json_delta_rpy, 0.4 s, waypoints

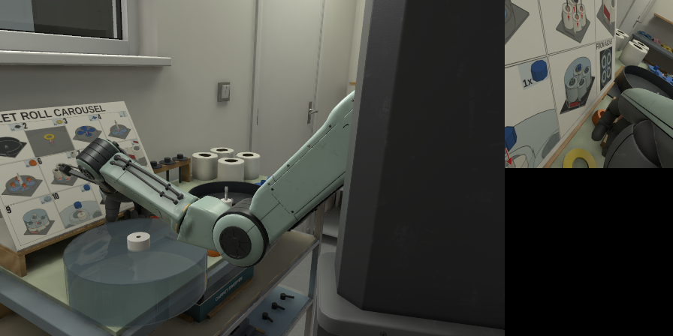R 369 596 911, 6 16 -99, 98 -20 3, 31, tips 21 21 131, 21 91 132, 8 53 90, -13 48 80. Base. Camera -466 151 1342, 95 14 -27, 16 -99 5

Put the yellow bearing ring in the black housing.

{"arm": {"position": {"x": 0.6, "y": 1.2, "z": -29.0}, "rotation": {"roll": 0.5, "pitch": 0.1, "yaw": 0.0}, "thumb": {"thumb_x": 0.2, "thumb_y": 0.0, "thumb_z": -0.2}, "index": {"index_x": -0.1, "index_y": -0.1, "index_z": 0.1}, "middle": {"middle_x": 0.0, "middle_y": 0.0, "middle_z": 0.1}, "ring": {"ring_x": 0.0, "ring_y": 0.2, "ring_z": -0.7}}}
